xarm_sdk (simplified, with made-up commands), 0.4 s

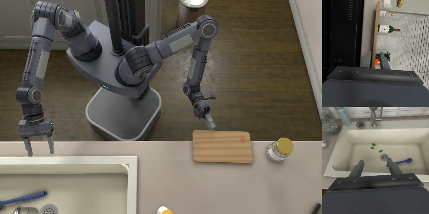R 634 132 205, 58 47 -67, 62 -78 0, 69. L 109 640 9, 58 82 -2, 2 2 100, 25. Camera 693 649 1296, -38 -19 -90, -52 86 4
right.set_servo_cartesian([633.8, 131.8, 204.7, -179.7, -48.1, 38.2])
right.set_gripper_position(537)
left.set_servo_cartesian([109.2, 639.7, 9.3, 91.3, -0.3, 144.7])
left.set_gripper_position(192)

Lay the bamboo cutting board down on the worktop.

right.set_servo_cartesian([633.7, 131.9, 205.0, -179.6, -48.1, 38.2])
left.set_servo_cartesian([77.7, 668.1, 26.5, 100.2, -0.2, 134.5])
